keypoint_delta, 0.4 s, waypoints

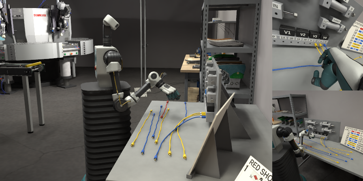R 266 526 1954, 34 93 10, 68 -18 -71, 13, tips 17 27 106, 17 67 108, 6 43 74, -10 41 66, -22 39 59. Base. Camera 651, 0 22 97, 100 1 0

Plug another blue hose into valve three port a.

R450579537443492549459503572t500500500i500500499m500500500r500500500l500500500 B500500500
